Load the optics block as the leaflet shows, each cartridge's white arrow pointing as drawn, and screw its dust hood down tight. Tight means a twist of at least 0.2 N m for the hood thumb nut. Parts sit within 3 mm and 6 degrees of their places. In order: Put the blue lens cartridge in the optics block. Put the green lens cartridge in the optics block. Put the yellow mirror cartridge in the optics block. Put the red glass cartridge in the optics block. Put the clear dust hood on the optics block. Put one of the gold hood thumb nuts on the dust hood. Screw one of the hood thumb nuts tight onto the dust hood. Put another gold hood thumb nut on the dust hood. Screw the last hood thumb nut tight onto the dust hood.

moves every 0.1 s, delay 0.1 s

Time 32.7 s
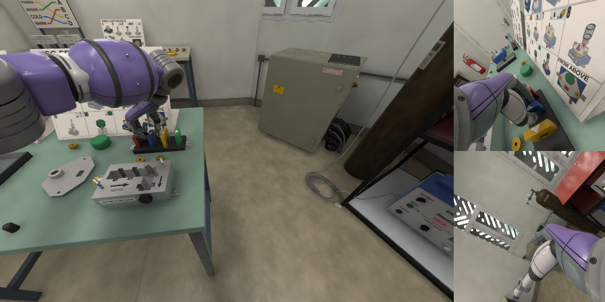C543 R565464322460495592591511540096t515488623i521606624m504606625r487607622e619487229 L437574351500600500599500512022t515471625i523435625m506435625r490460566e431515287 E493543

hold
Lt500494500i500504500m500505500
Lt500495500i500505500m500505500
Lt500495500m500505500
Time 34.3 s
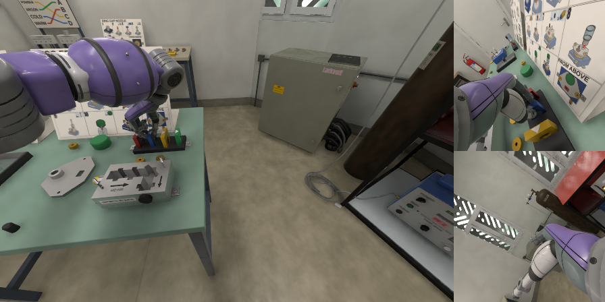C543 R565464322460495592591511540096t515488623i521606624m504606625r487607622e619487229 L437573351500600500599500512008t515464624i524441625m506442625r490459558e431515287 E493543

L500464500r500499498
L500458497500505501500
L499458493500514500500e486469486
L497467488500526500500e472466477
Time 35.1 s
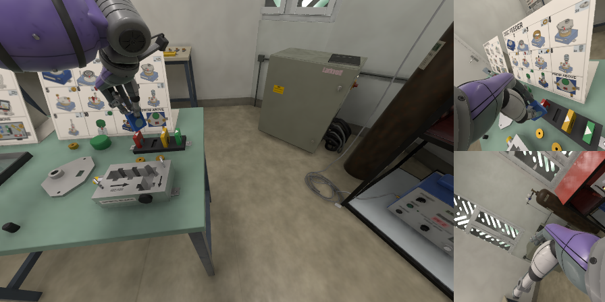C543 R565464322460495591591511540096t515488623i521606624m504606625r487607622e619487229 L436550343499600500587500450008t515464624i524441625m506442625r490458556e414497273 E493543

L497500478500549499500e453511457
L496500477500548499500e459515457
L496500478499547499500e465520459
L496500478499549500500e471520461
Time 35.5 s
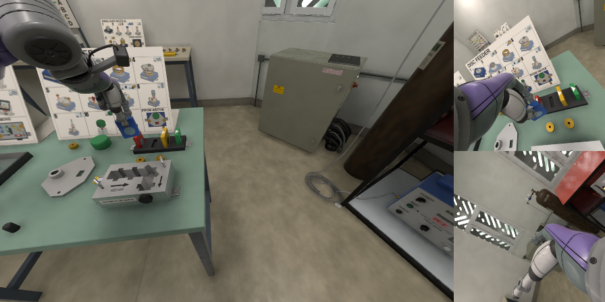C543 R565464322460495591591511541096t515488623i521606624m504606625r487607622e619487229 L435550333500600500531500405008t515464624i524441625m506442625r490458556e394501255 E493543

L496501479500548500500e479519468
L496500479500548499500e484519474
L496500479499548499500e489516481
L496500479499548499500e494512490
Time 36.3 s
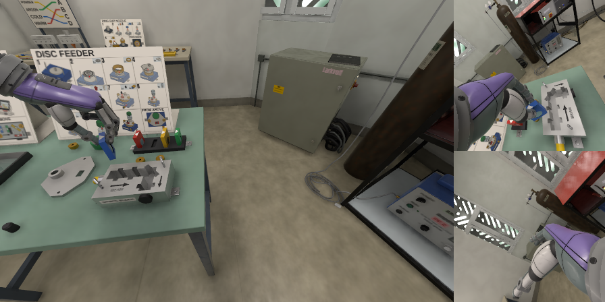C543 R565464322460495591591511540096t515488623i521606624m504606625r487607622e619487229 L431550314499600501409500458008t515464624i524441625m506442625r490458556e383514238 E493543

L499523490499524499500
L499527496498511500500
L499521499
L500510500
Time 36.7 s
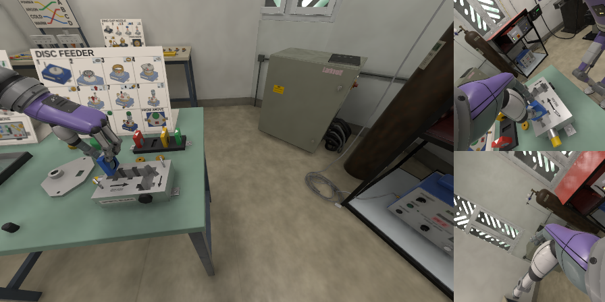C543 R565464322460495592591511540096t515488623i521606624m504606625r487607622e619487229 L431559310500600500401500488008t515464624i524441625m506442625r490458556e383517242 E493543

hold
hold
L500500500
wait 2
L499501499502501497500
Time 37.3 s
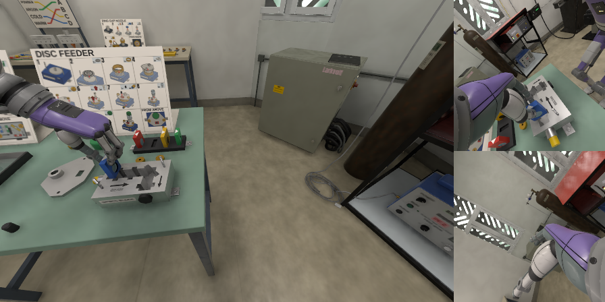C543 R565464322460495592591511540096t515488623i521606624m504606625r487607622e619487229 L431561310500600500401500488008t515464624i524441625m506442625r490458556e383518242 E493543

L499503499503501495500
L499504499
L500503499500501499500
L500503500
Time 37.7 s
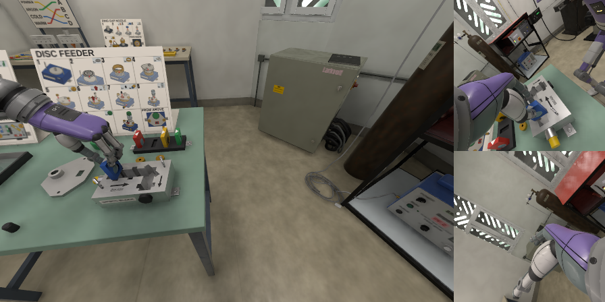C543 R565464322460495591591511540096t515488623i521606624m504606625r487607622e619487229 L431562310504600502401504489008t515464624i524441625m506442625r490458556e383520240 E493543

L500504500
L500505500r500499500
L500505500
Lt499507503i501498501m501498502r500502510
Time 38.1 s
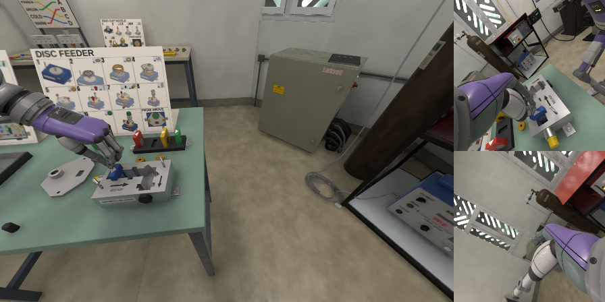C543 R565464322460495591591511540096t515488623i521606624m504606625r487607622e619487229 L431564310504600502401505490000t516455621i523445624m506447623r490457556e382520240 E493543

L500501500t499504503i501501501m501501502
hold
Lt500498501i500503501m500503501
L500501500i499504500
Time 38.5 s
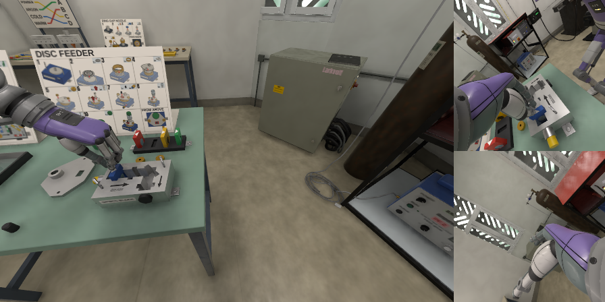C543 R565464322460495592591511540096t515488623i521606624m504606625r487607622e619487229 L431565310504600502401505490000t515459624i524446625m507448625r490460566e382520240 E493543

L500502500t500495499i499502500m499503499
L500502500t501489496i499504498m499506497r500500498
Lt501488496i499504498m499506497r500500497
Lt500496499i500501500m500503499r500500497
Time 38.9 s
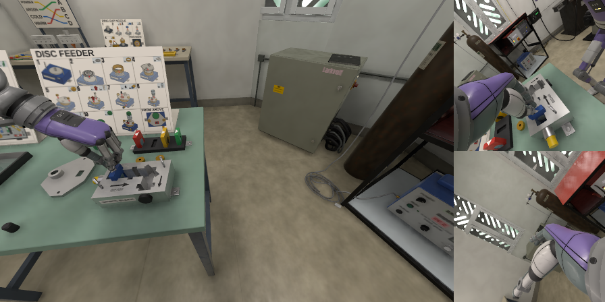C543 R565464322460495592591511540096t515488623i521606624m504606625r487607622e619487229 L431565310504600502401505490000t515457624i524448625m506449625r490460565e382521240 E493543

L500501500i500501500r500500497
L500504500r500500497
L500506500r500499498
L500506500
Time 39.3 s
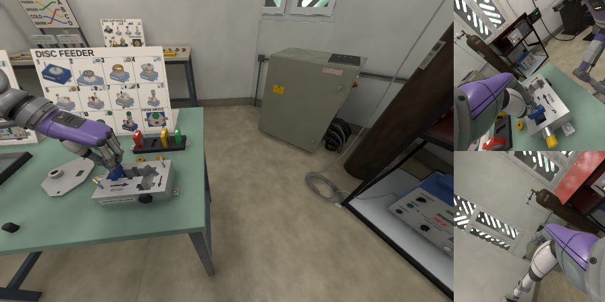C543 R565464322460495592591511540096t515488623i521606624m504606625r487607622e619487229 L431566310504600502401505490000t515457625i524448625m506449626r490460561e382521240 E493543

L500505500
Lr500500501
hold
hold
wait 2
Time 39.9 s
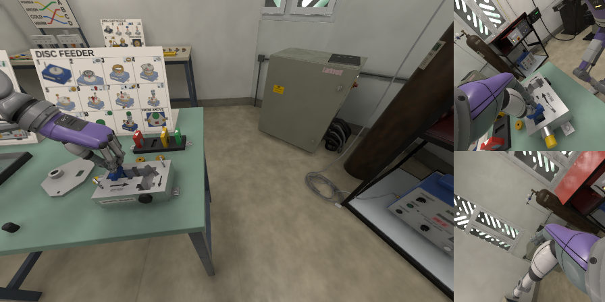C543 R565464322460495592591511540096t515488623i521606624m504606625r487607622e619487229 L431568310505600502401505490000t515457625i524448625m506449625r490459561e382522240 E493543

hold
Lt501496498m500502499
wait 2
L500490500i499501499
L502478503t500499499i499499499m499499499
L510472514504500501500t500506500i500494500m500493500r500501502
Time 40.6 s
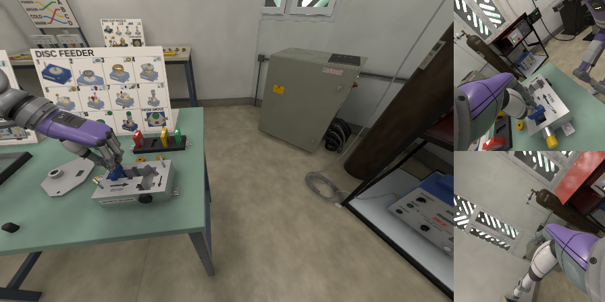C543 R565464322460495592591511540096t515488623i521606624m504606625r487607622e619487229 L431566310504600502401505490000t516457624i524448625m507449625r490459561e382521240 E493543

L520473528507499502500t500513500i501489500m500487500r500501504
L528484540510499502500t500513501i500489501m500487501r500501504e516489531
L533495548512499503500m500492500r500500503e520490535
L535500550513499503500e523493536
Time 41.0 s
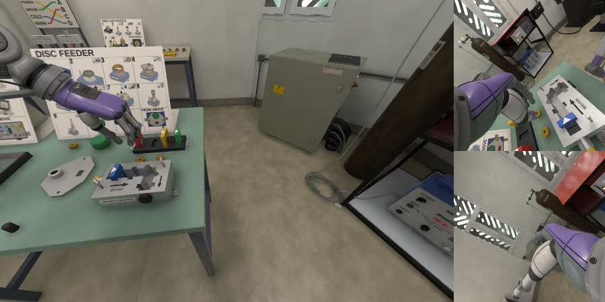C543 R565464322460495592591511540096t515488623i521606624m504606625r487607622e619486229 L440556324502599514401503489018t515469624i524437625m506436626r490460565e387517249 E493543

L536501552513499503500e526497536
L534504549513499503500e527500534
L531508544512500502500e526503530
L522518531509500501500e518506520
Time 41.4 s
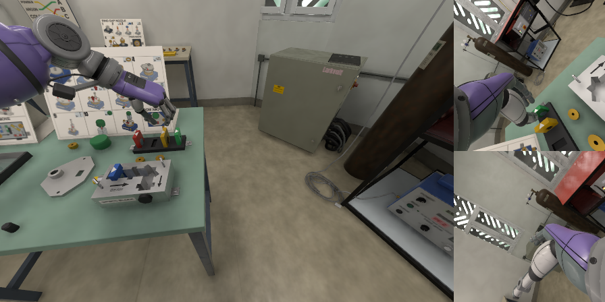C543 R565464322460495592591511540096t515488623i521606624m504606625r487607622e619487229 L455556347497595531401500488021t515471625i523435626m506435625r490460566e398515265 E493543

L510528515505499501500
L503525506
L501516502
L500507500
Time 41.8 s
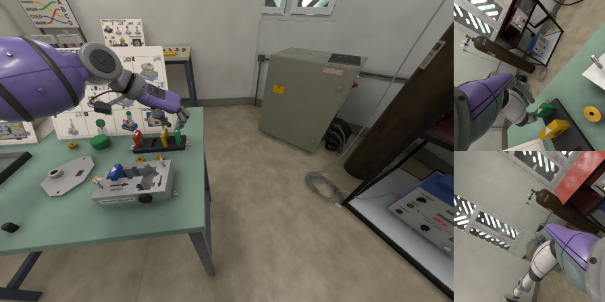C543 R565463322460495592591511540096t515488623i521606624m504606625r487607622e619487229 L459566353495593537401500488021t515471625i523435626m506435625r490460566e403518271 E493543

hold
hold
hold
hold
L500508501
